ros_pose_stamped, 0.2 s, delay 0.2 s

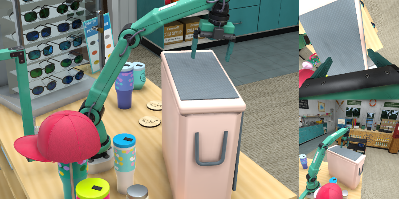R 240 352 1295, -7 -11 -99, 37 92 -13, 110. Camera 1552 -576 1917, -79 42 -44, 47 89 1
pose: {position: {x: 0.2402, y: 0.3525, z: 1.2950}, orientation: {x: -0.192, y: -0.979, z: 0.060, w: 0.026}}
gripper: {position: 0.1100}

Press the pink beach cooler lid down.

pose: {position: {x: 0.2291, y: 0.3292, z: 1.2762}, orientation: {x: -0.201, y: -0.978, z: 0.057, w: 0.025}}
